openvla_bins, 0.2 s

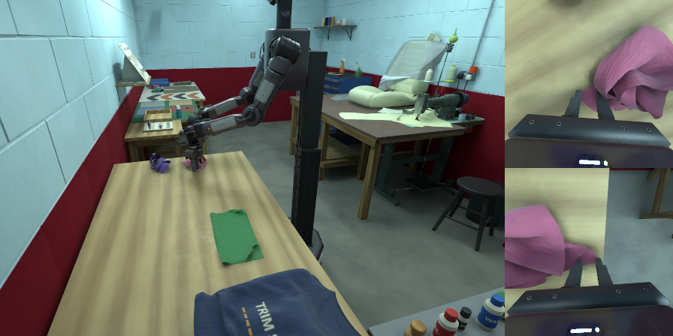R -331 -80 1708, 0 91 42, -36 -39 85, 25. L -311 2 1532, 0 91 42, 28 -41 87, 27. Base. Camera 1463, 0 -91 -42

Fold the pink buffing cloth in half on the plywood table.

128 130 129 128 128 128 59 128 130 129 128 128 128 63 128 128 128
